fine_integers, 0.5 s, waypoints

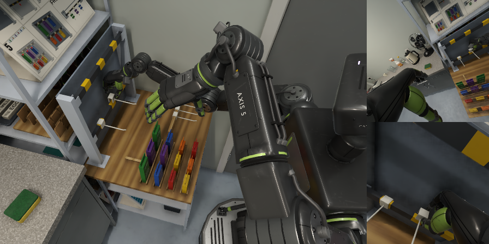R 709 -432 231, 20 13 -97, 96 -23 16, 7, tips 15 31 124, 16 62 125, 6 45 63, -10 43 56, -22 42 50. L 422 -67 583, 0 0 -100, -100 0 0, 96, tips 15 12 123, 21 -106 124, 4 -106 125, -13 -107 122, -28 -104 102. Base. Camera 418 304 1044, -2 -59 -80, -100 -2 4
70902,-43180,23140,24183,19349,3704,726,1513,3091,12422,1551,6162,12509,616,4472,6308,-1004,4342,5566,-2192,4208,5043,42200,-6654,58265,-22213,22215,40,9600,1504,1199,12308,2109,-10565,12424,399,-10619,12530,-1253,-10690,12154,-2814,-10437,10222,0,0,0

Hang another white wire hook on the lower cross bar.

71569,-43311,21243,24763,19565,4018,0,1608,4414,12017,1745,4913,12098,604,4374,6432,-1035,4278,5589,-2127,4117,5101,42180,-6612,58274,-22198,22221,67,9600,1504,1199,12309,2109,-10565,12424,399,-10619,12530,-1253,-10690,12154,-2814,-10437,10222,2,0,0
